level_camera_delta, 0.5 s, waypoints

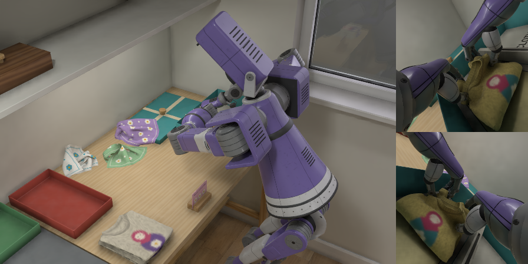R 33 1242 1958, -19 98 2, -98 -19 10, 21, tips 15 31 124, 21 69 125, 4 65 125, -12 62 122. L -19 1242 1877, -11 98 16, 54 19 -82, 22, tips 16 -30 124, 21 -68 126, 4 -66 125, -12 -62 121. Base. Camera 1281, 0 55 83, 100 0 0

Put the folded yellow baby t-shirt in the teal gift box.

R475494515502500524499t500500500i500500500m500500499r500500500 L475494515519500513500t500500500i500500500m500500500r500500500 B500500500
